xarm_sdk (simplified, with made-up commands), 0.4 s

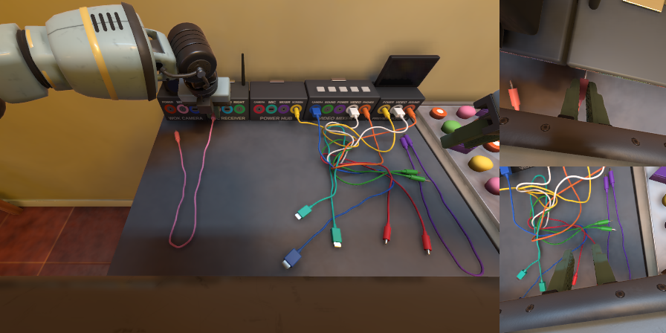R 416 -346 183, 34 1 -94, 1 -100 0, 27. L 632 101 55, 35 0 -94, 0 -100 0, 11. Base. Head 0 55. Camera 193 0 429, 57 0 -82, 0 -100 0
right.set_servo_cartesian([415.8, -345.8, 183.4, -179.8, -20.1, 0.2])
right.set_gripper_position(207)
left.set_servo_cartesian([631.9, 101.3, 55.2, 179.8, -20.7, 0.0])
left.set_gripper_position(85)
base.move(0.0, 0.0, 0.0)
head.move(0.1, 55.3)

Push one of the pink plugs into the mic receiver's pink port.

right.set_servo_cartesian([415.9, -345.8, 183.3, -179.8, -20.1, 0.2])
left.set_servo_cartesian([652.9, 102.1, 54.9, 179.8, -22.2, 0.0])
left.set_gripper_position(0)
base.move(-0.2, 0.0, 0.0)
head.move(0.0, 55.2)
